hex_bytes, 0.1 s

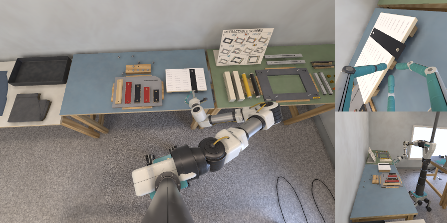R 181 1036 545, -3 61 79, 3 79 -61, 24, tips 0 -18 200, 16 10 200, -16 10 200. Base. Camera 1135, 0 93 36, 100 0 0

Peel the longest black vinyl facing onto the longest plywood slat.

8587F97FB800800800DCF800800800800800800800800800800800800
